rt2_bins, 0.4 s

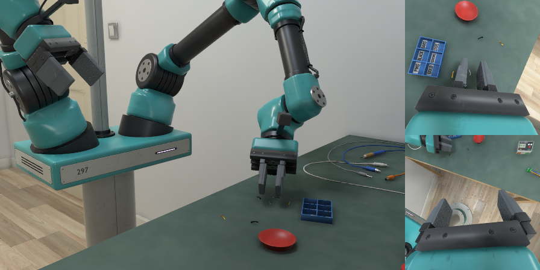R 436 -296 254, 55 41 -73, 55 -83 -5, 94. L 648 -9 38, 39 -70 -60, -87 -50 1, 22. Camera 1066 -611 311, -70 68 -23, 70 71 0

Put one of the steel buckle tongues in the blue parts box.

0 128 128 128 128 128 128 0 128 127 117 128 128 128 196
